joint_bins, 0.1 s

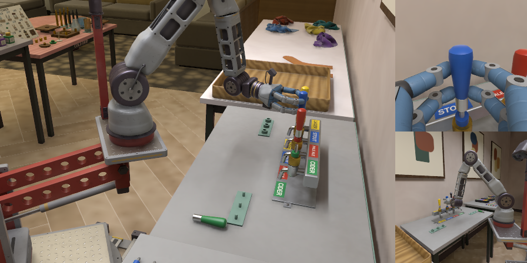R joints 4 33 134 -127 78 -100, 837 -231 210, 56 -82 -7, -82 -57 1, 17, tips 18 -16 145, 18 17 146, -18 14 145, -18 -14 144. Torso joints 316. Base. Camera 130 -1254 700, 29 85 -45, 95 -31 2

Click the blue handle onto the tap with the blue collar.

128 131 127 128 129 130 5 128 128 128 128 128 128 128 128 128 128 128 128 128 128 128 128
